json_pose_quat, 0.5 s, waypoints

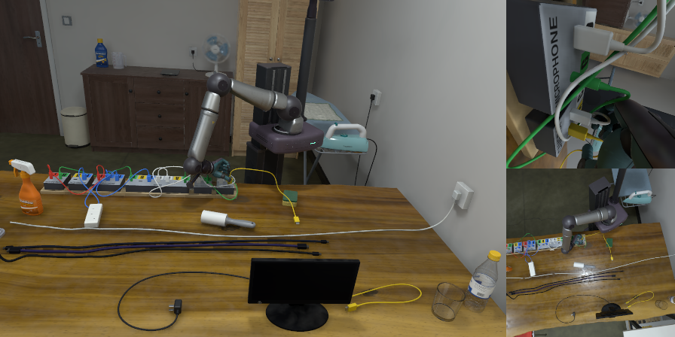R 37 -262 837, 34 82 -46, -92 39 -1, 13, tips 17 27 108, 17 67 107, 7 43 75, -10 40 65, -22 39 57. Base. Camera 1424 -1006 1647, -77 47 -43, 49 87 7
{"arm": {"position": [0.037, -0.262, 0.837], "rotation": [0.434, -0.474, 0.710, 0.287], "gripper": 0.013, "thumb": [0.017, 0.027, 0.108], "index": [0.017, 0.067, 0.107], "middle": [0.007, 0.043, 0.075], "ring": [-0.010, 0.040, 0.065], "little": [-0.022, 0.039, 0.057]}, "base": [0.000, 0.000, 0.000]}

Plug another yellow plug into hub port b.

{"arm": {"position": [0.035, -0.266, 0.875], "rotation": [0.435, -0.475, 0.708, 0.288], "gripper": 0.011, "thumb": [0.017, 0.028, 0.106], "index": [0.017, 0.066, 0.108], "middle": [0.007, 0.043, 0.074], "little": [-0.022, 0.039, 0.059]}}
